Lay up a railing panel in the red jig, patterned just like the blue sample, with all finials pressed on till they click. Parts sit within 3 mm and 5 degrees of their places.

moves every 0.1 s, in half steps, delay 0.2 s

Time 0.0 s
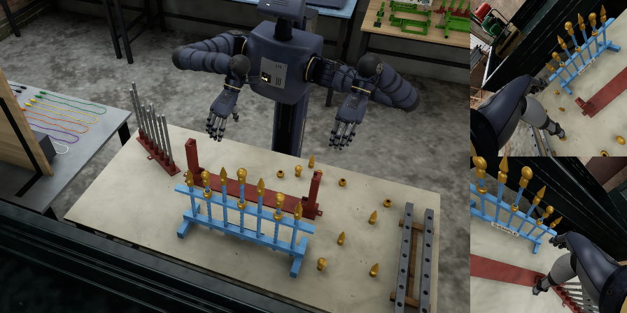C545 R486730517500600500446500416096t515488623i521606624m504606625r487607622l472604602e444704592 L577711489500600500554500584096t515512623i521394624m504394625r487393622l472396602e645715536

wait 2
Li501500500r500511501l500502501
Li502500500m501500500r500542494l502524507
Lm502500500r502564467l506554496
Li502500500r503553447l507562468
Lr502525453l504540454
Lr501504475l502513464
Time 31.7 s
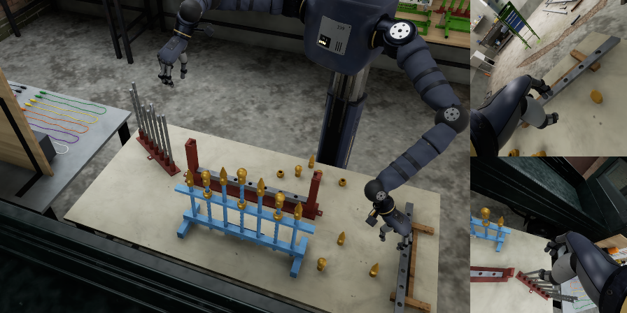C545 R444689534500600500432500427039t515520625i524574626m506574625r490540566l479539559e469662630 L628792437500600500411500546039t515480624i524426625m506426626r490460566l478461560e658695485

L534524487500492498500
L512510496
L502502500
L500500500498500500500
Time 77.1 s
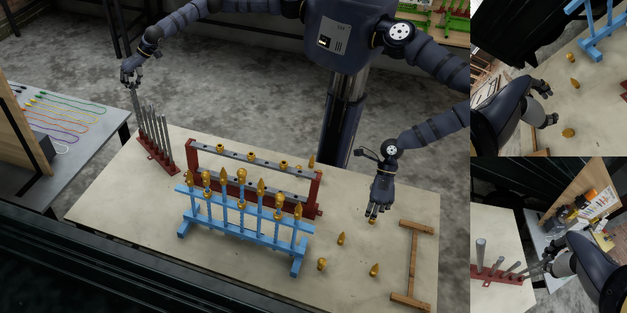C545 R391731585492600496410491457005t515538624i524557625m506559625r490540564l479539557e471678656 L610776463500600500531500595040t515481624i524426625m506426625r490460566l479461559e683681495

Rr500500497l500501498
Rr500500497l500500498
hold
Rr500501497l500501498
hold
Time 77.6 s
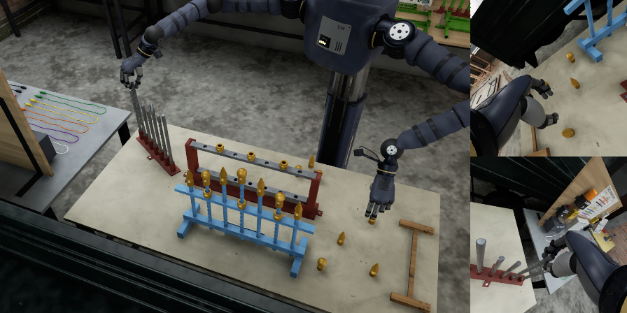C545 R391731585492600496410491457005t515538624i524557625m506559625r490540559l479540553e471678656 L610776463500600500531500595040t515481624i524426625m506426625r490460566l479461559e683681495

hold
Rr500501499l500501499
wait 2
R500478500r499501499
R500454500
R500434500
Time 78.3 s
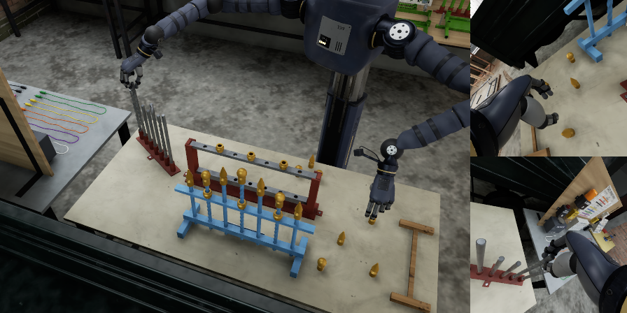C545 R391731585493600496410492457005t515538624i524557625m506559625r490542557l478542551e471678656 L610776463500600500531500595040t515481624i524426625m506426626r490460566l479461559e683681495

R504428500t502511496i498494498m500493497r500501499
R504434498t502513496i498493498
R504444498t502514495
R508448498
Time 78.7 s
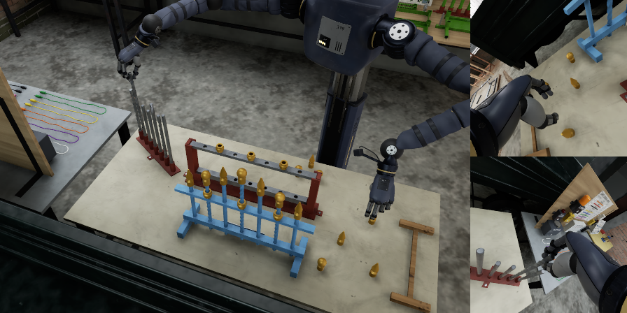C545 R391718585492600496410491457005t515538624i524557625m506559625r490543556l478542551e471674657 L610776463500600500531500595040t515481624i524426625m506426625r490460566l479461559e683681495

R514448498500498500500
R526446497500496500500
R540444495500494500500
R556446492500492500500
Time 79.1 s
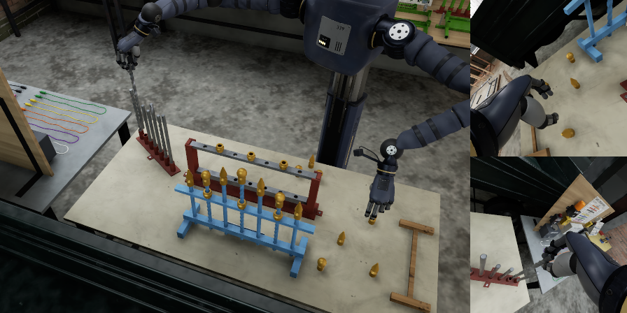C545 R393708584492600496411491456004t515538624i524557626m506559625r490543556l478542551e471671657 L610776463500600500531500595040t515481624i524426625m506426625r490460566l479461559e683681495

R568450488500490500500
R579454483500490500500
R587452481500488500500
R591454477500488498500
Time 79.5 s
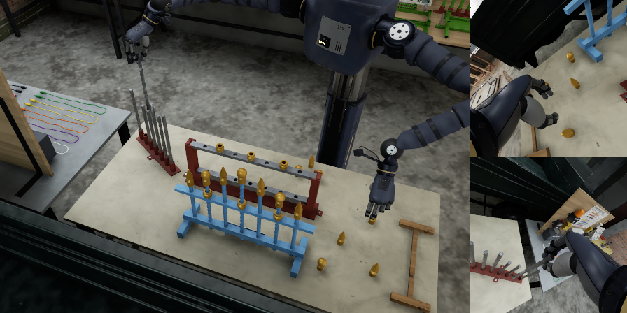C545 R405697582492600496414491451004t515538624i524557626m506559625r490543556l478542551e472669662 L610776463500600500531500595040t515481624i524426625m506426625r490460566l479461559e683681495

R593456473500488498500
R593458467500488498500e502482502
R593458463502488498500
R591458457502488500500
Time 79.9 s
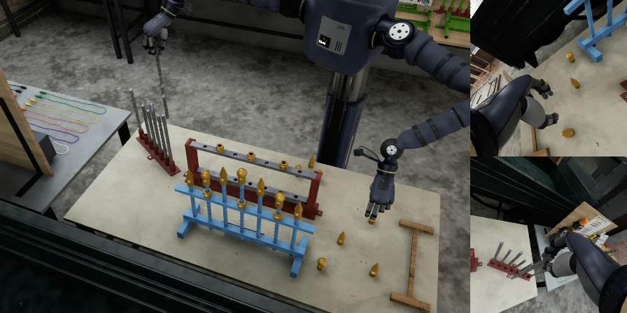C545 R425688577492600495418491443004t515538624i524557626m506559625r490543556l478542551e474667666 L610776463500600500531500595040t515481624i524426625m506426625r490460566l479461559e683681495

R588462451500490500500
R584464447500490498500
R582466443500490498500
R582468439500492500500
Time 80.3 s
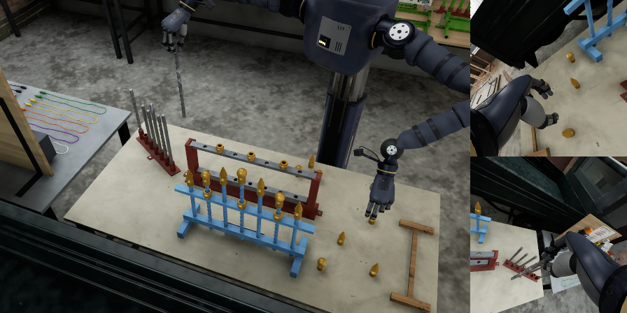C545 R444680567493600495423491437004t515538624i524557626m506559625r490543556l478542551e473663662 L610776463500600500531500595040t515481624i524426625m506426625r490460566l479461559e683681495

R582472435500492500500
R580474433500492500500
R580476433500492500500
R580480431500492500500t501513495m499492496
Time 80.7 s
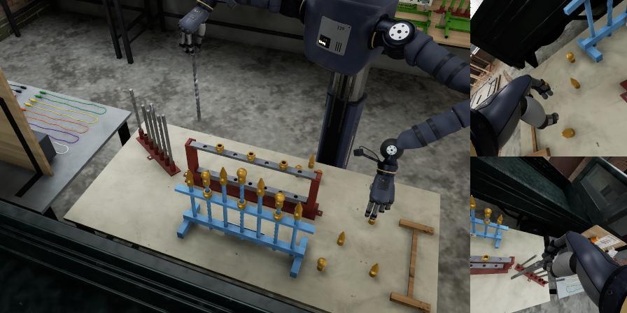C545 R461674553493600494427491432004t515538624i524557626m506559625r490543556l478542551e470659649 L610776463500600500531500595040t515481624i524426625m506426625r490460566l479461559e683681495

R580484431500492498500e507470420
R578488429500492498500
R578492429500492500500
R578496429500492500500
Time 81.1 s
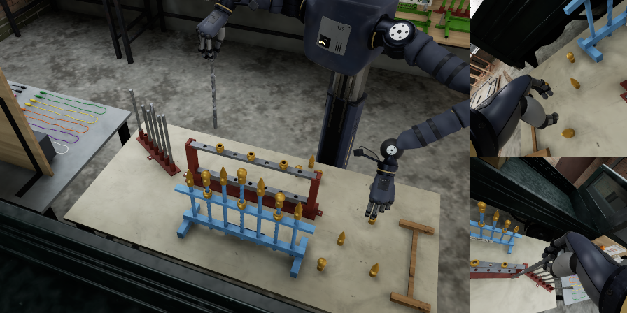C545 R478670538494600494431492428004t515538624i524557626m506558625r490543556l478542551e470654632 L610776463500600500531500595040t515481624i524426625m506426625r490460566l479461559e683681495

R576496431498492500500
R572498436498492500500 L500500500
R566498442498492500500
R554498450500494500500
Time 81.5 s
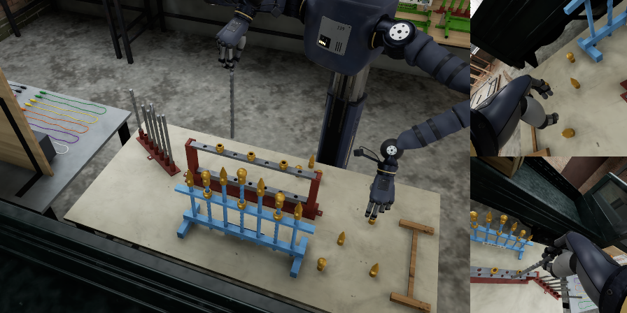C545 R494670523495600494435492424004t515538624i524557626m506558625r490543556l478542551e474650614 L610776463500600500531500595040t515481624i524426625m506426625r490460566l479461559e683681495

R545498460500496500500
R533498471498496500500
R521502481
R512508490500498500500
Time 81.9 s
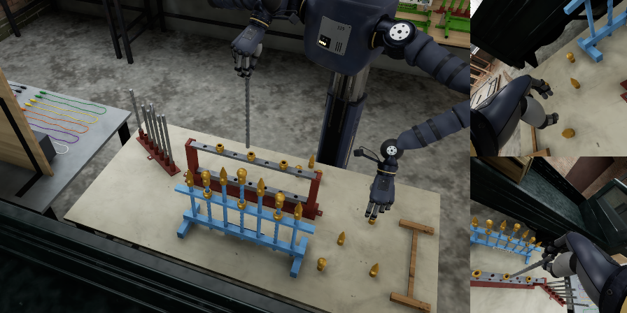C545 R505670512495600494439492421004t515538624i524557626m506558625r490543556l478542551e480647602 L610777463500600500531500595040t515481624i524426625m506426625r490460566l479461559e683681495

R506512496
R502508500
hold
Rt500513496m500494497
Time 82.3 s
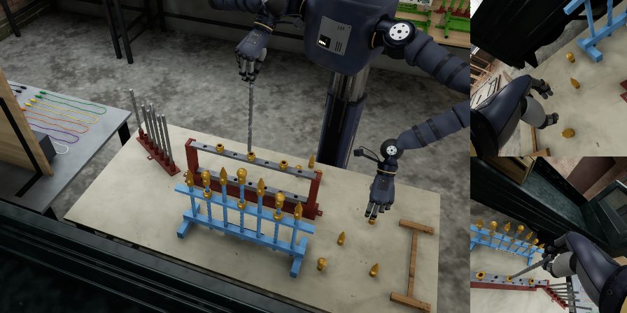C545 R507672510495600494440492421004t515538624i524557626m506558625r490543556l478542551e481648598 L610777463500600500531500595040t515481624i524426625m506426625r490460566l479461559e683681495

hold
hold
hold
hold
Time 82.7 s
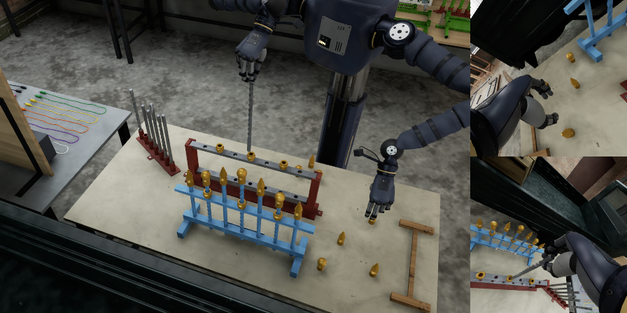C545 R507673510495600493440492421004t514538624i524557626m506558625r490543556l478542551e481648598 L610777463500600500531500595040t515481624i524426625m506426625r490460566l479461559e683681495

R500498502
hold
hold
hold
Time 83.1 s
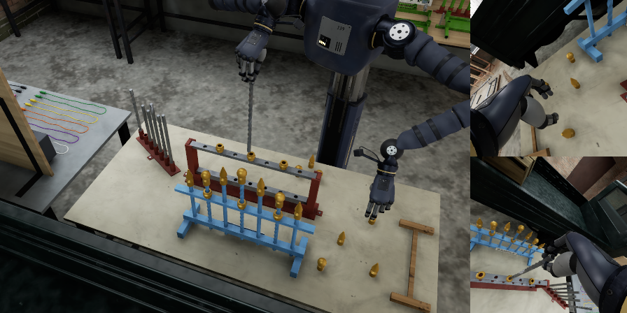C545 R507673510495600494440492421004t514538625i524557626m506559625r490543556l478542551e481648598 L610777463500600500531500595040t515481624i524426625m506426626r490460566l479461559e683681495

hold
hold
R502498502
R504500502
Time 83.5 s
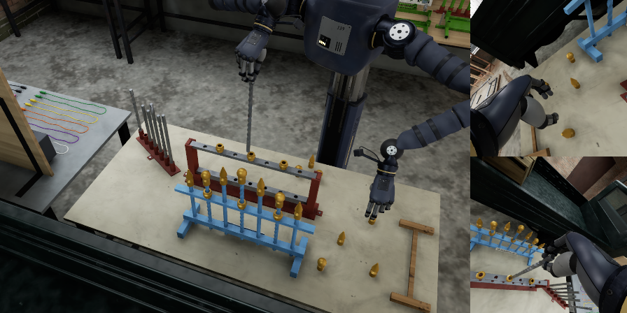C545 R507673510495600494440492421004t514538625i524557626m506559625r490543556l478542551e481648599 L610777463500600500531500595040t515481624i524426625m506426625r490460566l479461559e683681495

R506504502
R508506502
R508506502
R508504502
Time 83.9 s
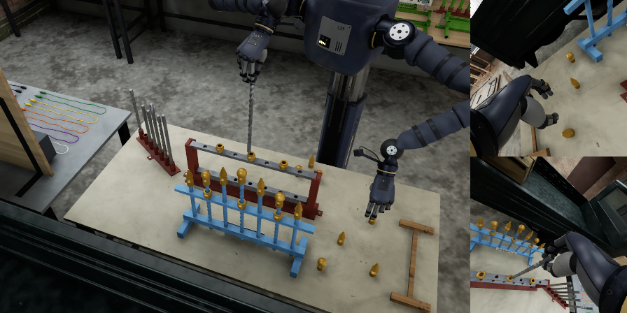C545 R508674510495600493440492421004t514538625i524557626m506559625r490543556l478542551e481648598 L610777463500600500531500595040t515481624i524426625m506426625r490460566l479461559e683681495

R508502502
R506502502
R502508502
R500514500
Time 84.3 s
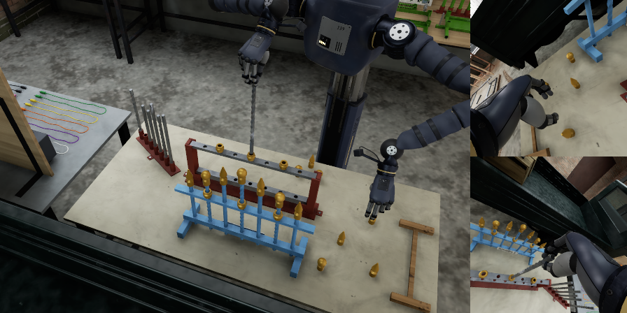C545 R509675510495600493440492421004t514538625i524557626m506559625r490543556l478542551e481649598 L610777463500600500531500595040t515481624i524426625m506426626r490460566l479461559e683681495

R500510500
hold
hold
R498514502
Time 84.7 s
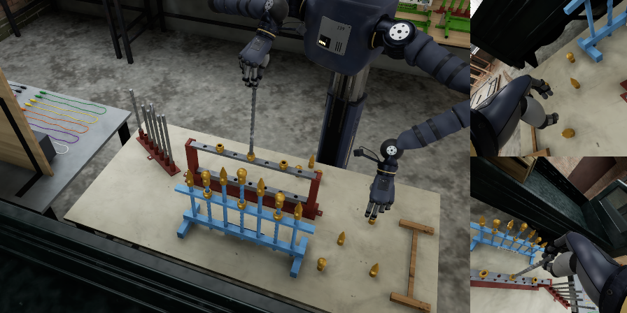C545 R509677510495600494440492421004t514538625i524557626m506559625r490543556l478542551e481650598 L610777463500600500531500595040t515481624i524426625m506426625r490460566l479461559e683681495

R494534502
R492544502
R492544500
R492544500
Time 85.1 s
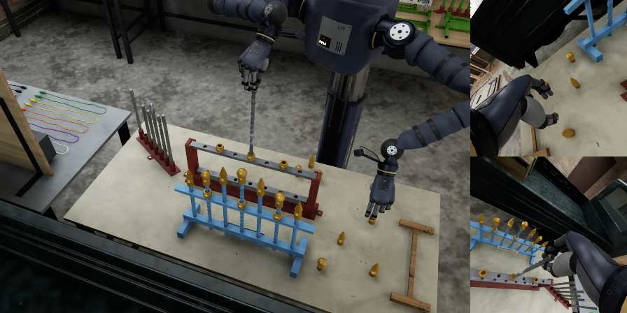C545 R509682510495600494440492421004t514538625i524557626m506559625r490543556l478542551e480652598 L610777463500600500531500595040t515481624i524426625m506426625r490460566l479461559e683681495

R496550500
R498566502
R500584502
R500592502
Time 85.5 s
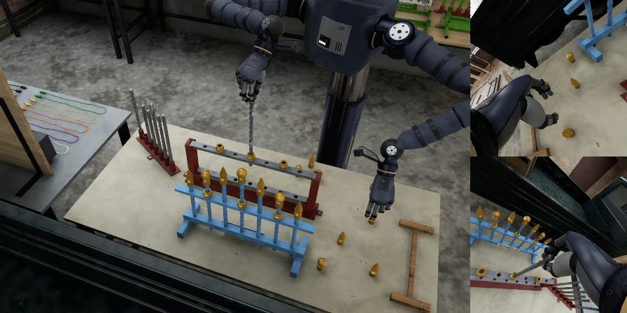C545 R507693510495600493440492421004t514538625i524557626m506559625r490543556l478542551e478657599 L610777463500600500531500595040t515481624i524426625m506426626r490460566l479461559e683681495

R500588500
R500570500
R502550502
R502536502
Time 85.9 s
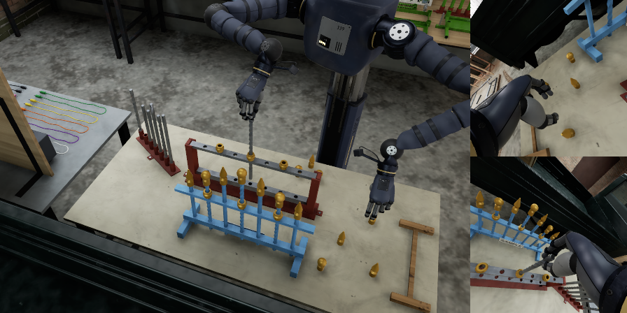C545 R507712510495600494440492421004t514538625i524557626m506559625r490543556l478542551e477667600 L610777463500600500531500595040t515481624i524426625m506426625r490460566l479461559e683681495

R500536502
R498544502
R500552502
R500542500
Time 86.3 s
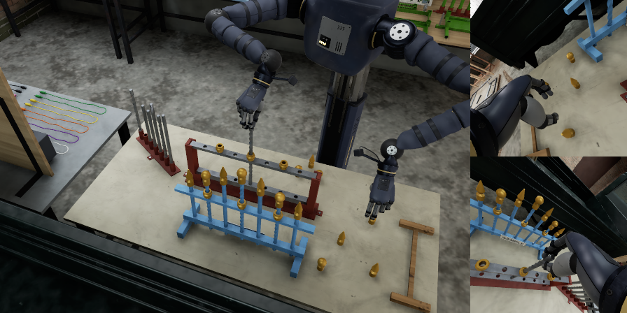C545 R507722510495600493440492421004t514538625i524557626m506559625r490543556l478542551e477672600 L610776463500600500531500595040t515481624i524426625m506426625r490460566l479461559e683681495

R500528500
R500510500i498492497
R500504502
hold
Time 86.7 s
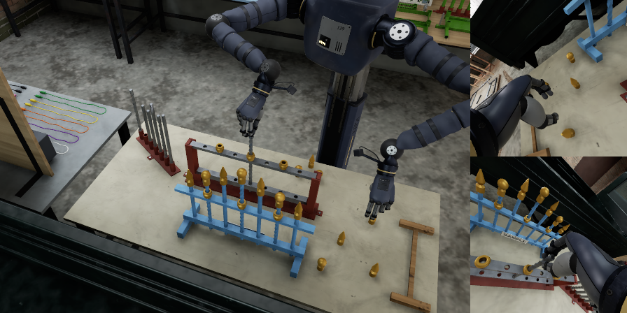C545 R507730510495600494440492421004t514538625i524557625m506559625r490543556l478542551e477677600 L610776463500600500531500595040t515481624i524426625m506426625r490460566l479461559e683681495

hold
R500500500t501510497i499495498m500495498
Rt500503499i500498499m500498499
Rt500499500i500501500m500501500
Rt500498500i500502500m500502500
Rt500497500i499503500m500503500
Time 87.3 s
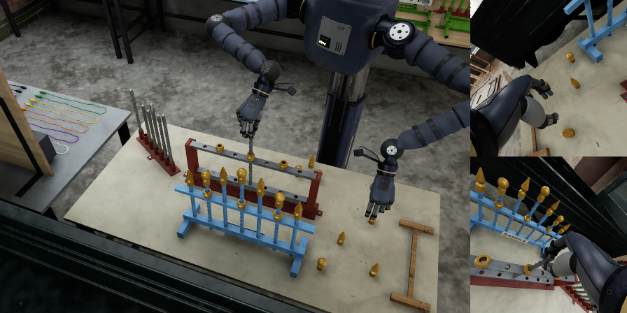C545 R507730510495600493440492421005t514537625i524557625m506559625r490543556l478542551e478677599 L610776463500600500531500595040t515481624i524426625m506426625r490460566l479461559e683681495

Rt500496500i500504500m500504500
Rt501493500i500506500m500506500r500498504l501498503
Rt501495500m500503500l500499503
Rm501500500r500498507l501498505
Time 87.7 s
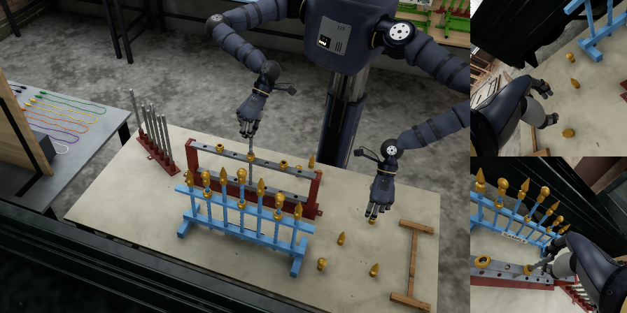C545 R507730510495600493440492421013t514533625i524561625m506563625r490543556l478542551e478677599 L610777463500600500531500595040t515481624i524426625m506426625r490460566l479461559e683681495

Rr500500504l500499503
Rr500500504l500500502
Rr500500502l500500502
Rr500500502
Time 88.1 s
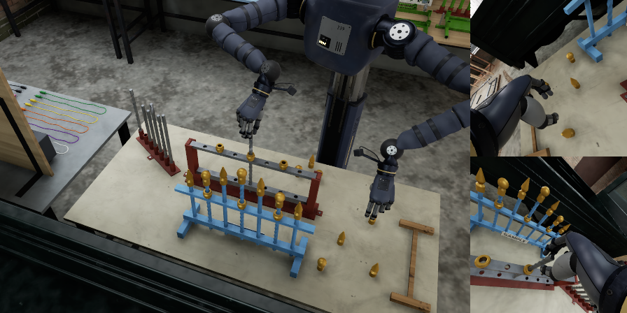C545 R507730510495600493440492421019t515529625i524565625m506564625r490541563l478540556e478677599 L610777463500600500531500595040t515481624i524426625m506426625r490460566l479461559e683681495

Rr500500502
Rl500500501
R500494500l500500501
R498470500r500499501
R498446502t500497500i500502500m500504501
R494442504
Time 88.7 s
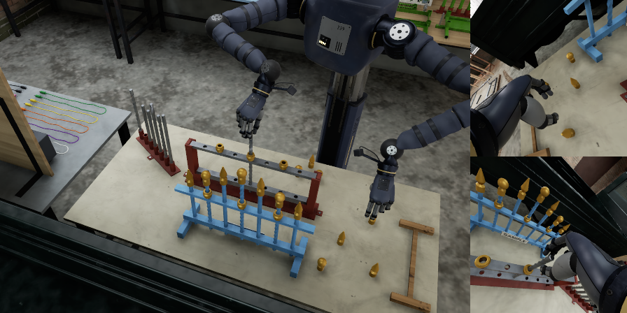C545 R507729510495600494440492421020t515529625i524565625m507564625r490541565l478540559e478677599 L610777463500600500531500595040t515481624i524426625m506426625r490460566l479461559e683681495

R482454509i500502500m500503500l501499501
R453470520
R425482533500502500500
R405492541
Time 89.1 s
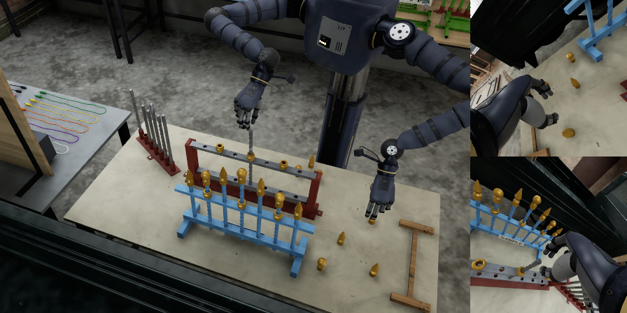C545 R503718512495600493440492421025t515527625i524567625m507567625r490540566l479539559e475671604 L610777463500600501531500595040t515481624i524426625m506426625r490460566l479461559e683681495

R397498544500502500500
R395504542
R395506542500502500500
R395508540
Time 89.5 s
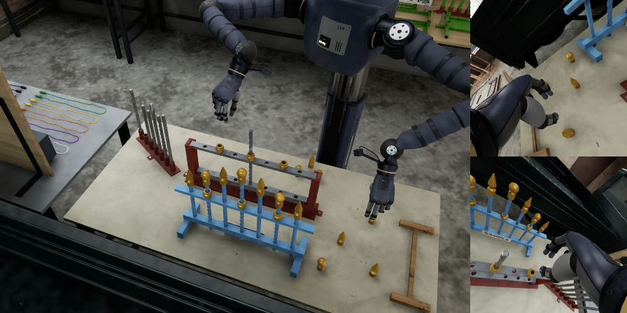C545 R484717520495600494439492422025t515527625i524567625m507567625r490540566l479539560e471670616 L610776463500600500531500595040t515481624i524426625m506426625r490460566l479461559e683681495

R395508540500502500500
R395510540500502500500
R395514540
R397516538500502500500
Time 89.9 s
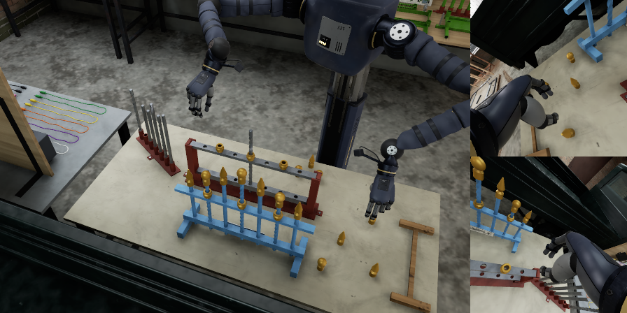C545 R462719529495600494438492422025t515527625i524567625m507567625r490540566l479539560e469671630 L610776463500600500531500595040t515481624i524426625m506426626r490460566l479461559e683681495

R397518536
R399520535498502502500
R403526533
R425530527500502500500
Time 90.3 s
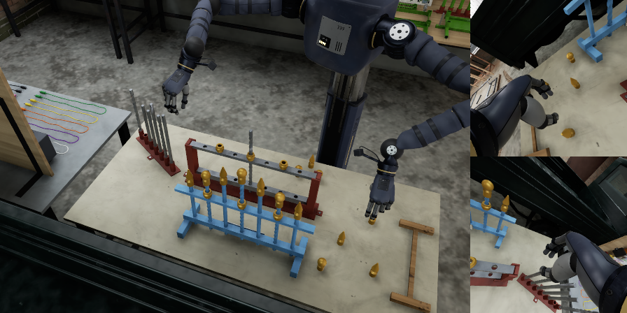C545 R440722537495600494437492423025t515526625i524567625m507567625r490540566l479539560e468673639 L610776463500600500531500595040t515481624i524426625m506426625r490460566l479461559e683681495

R451528518500502500500
R478518507
hold
hold
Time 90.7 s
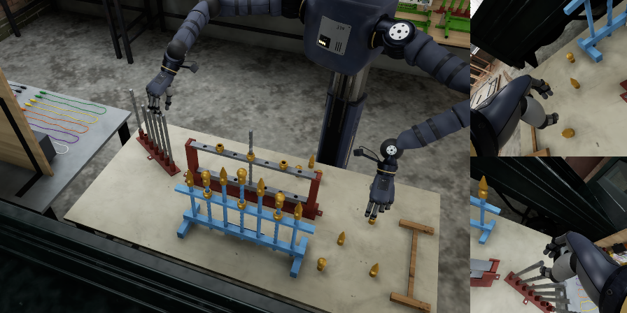C545 R426728542495600494436492424025t515526625i524567625m507567625r490540566l479539560e469675640 L610776463500600500531500595040t515481624i524426625m506426625r490460566l479461559e683681495

hold
hold
hold
hold
